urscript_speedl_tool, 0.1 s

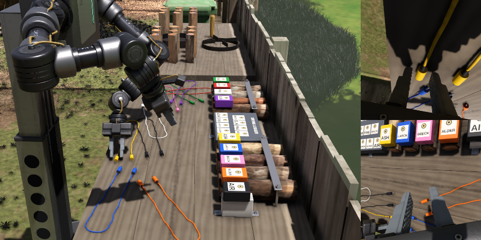R -30 558 1236, 36 85 39, 26 31 -91, 27. L -245 830 1497, -1 81 -59, 100 0 -1, 27. Base. Camera 1701, 0 42 91, 100 0 0

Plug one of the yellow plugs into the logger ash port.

speedl(in_tool([0.000, 0.000, 0.000, 0.00, 0.00, 0.00]), a=5) # right
rq_move(193) # right
speedl(in_tool([0.011, 0.000, 0.017, 0.00, 0.00, 0.00]), a=5) # left
rq_move(193) # left
set_base([0.000, 0.000, 0.00])
